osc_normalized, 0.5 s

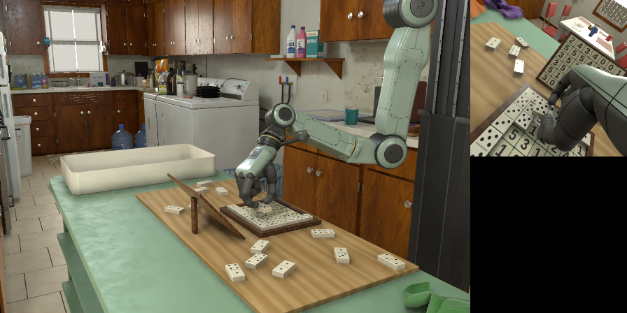R 526 77 61, -8 13 -99, 89 45 -1, 11, tips 22 35 129, 24 75 131, 8 54 76, -14 52 68. Camera 816 1125 446, -20 -95 -22, -98 21 0

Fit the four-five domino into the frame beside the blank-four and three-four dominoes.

[-0.005, -0.110, -0.061, 0.000, 0.004, -0.253, 1.00, 0.000, 0.000, 0.000, 0.000, 0.000, 0.000, 0.000, 0.000, 0.000, 0.000, 0.000, 0.000]
